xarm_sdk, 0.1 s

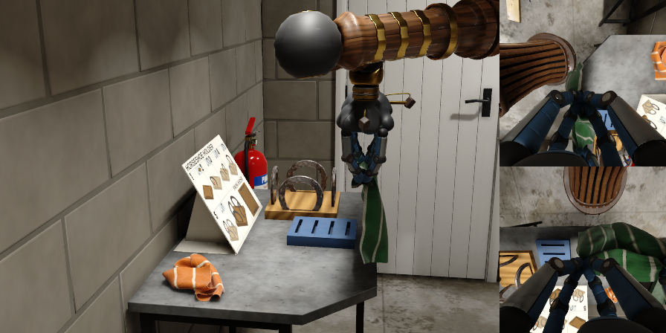R 383 -117 298, 0 0 -100, 71 70 0, 7, tips 0 -12 180, 12 1 180, 0 14 180, -13 0 180. L 385 68 298, 0 0 -100, 70 71 0, 6, tips 0 12 180, 10 1 178, 0 -14 180, -15 -1 180. Base. Camera 364 1432 682, 20 -94 -26, -98 -20 -3
right.set_servo_cartesian([383.3, -117.4, 298.2, 179.9, 0.1, 134.8])
right.set_gripper_position(29)
right.move_thumb(0.0, -12.1, 180.3)
right.move_index(11.9, 1.4, 179.9)
right.move_middle(-0.2, 14.1, 180.2)
right.move_ring(-13.3, 0.4, 180.2)
left.set_servo_cartesian([384.7, 67.6, 298.3, 179.9, 0.3, 135.3])
left.set_gripper_position(28)
left.move_thumb(0.0, 11.8, 180.1)
left.move_index(10.4, 1.3, 177.9)
left.move_middle(-0.3, -14.2, 180.3)
left.move_ring(-15.1, -1.3, 180.3)
base.move(0.0, 0.0, 0.0)

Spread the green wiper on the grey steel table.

right.set_gripper_position(0)
right.move_thumb(0.0, -1.0, 174.2)
right.move_index(-2.9, -0.2, 171.8)
right.move_middle(0.1, -1.3, 171.4)
right.move_ring(1.6, -0.4, 171.5)
left.set_servo_cartesian([384.8, 67.6, 298.2, 179.9, 0.3, 135.3])
left.set_gripper_position(0)
left.move_thumb(0.0, 0.2, 173.8)
left.move_index(0.1, -0.3, 171.9)
left.move_middle(0.1, 1.8, 171.4)
left.move_ring(1.1, 0.2, 171.4)
base.move(-0.1, 0.1, 0.0)
